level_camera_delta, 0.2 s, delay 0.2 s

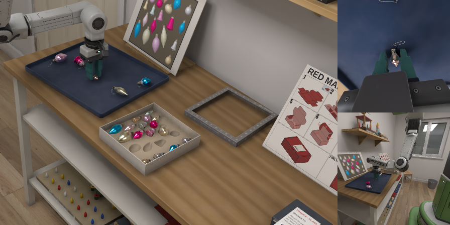R -188 1058 1673, 0 100 0, 75 0 66, 26. Base. Camera 1087, 5 59 81, 100 -9 0

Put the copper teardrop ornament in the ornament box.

R500506500500500500491 B500500500
